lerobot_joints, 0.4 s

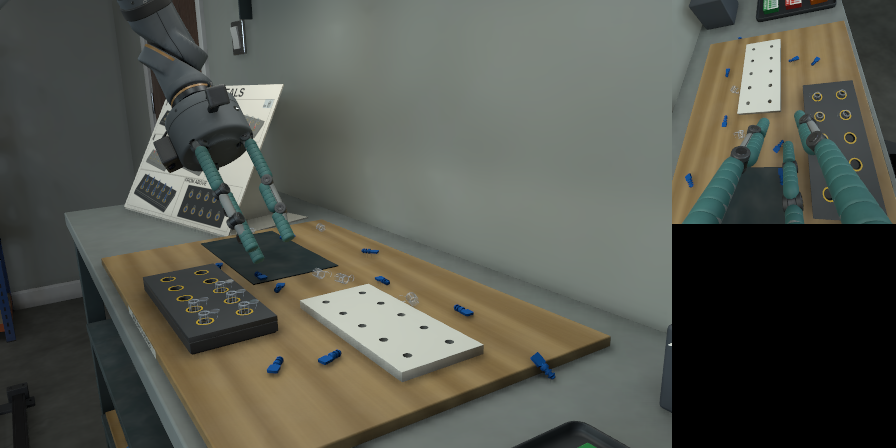R joints 57 -87 35 116 -65 66 -79, 474 -149 85, 12 -64 -76, -81 -51 30, 44. Torso joints 762. Base. Camera 223 -794 278, 47 85 -25, 87 -49 -4
{"j1.pos": 56.6, "j2.pos": -87.0, "j3.pos": 34.9, "j4.pos": 115.7, "j5.pos": -65.4, "j6.pos": 66.0, "j7.pos": -79.3, "grip.pos": 34, "t1.pos": 762.1, "forward.pos": 0.0, "left.pos": 0.0, "turn_left.pos": 0.0}

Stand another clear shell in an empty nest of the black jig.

{"j1.pos": 65.5, "j2.pos": -84.5, "j3.pos": 33.2, "j4.pos": 105.9, "j5.pos": -51.2, "j6.pos": 59.5, "j7.pos": -52.4, "grip.pos": 34, "t1.pos": 762.7, "forward.pos": 0.0, "left.pos": 0.0, "turn_left.pos": 0.0}
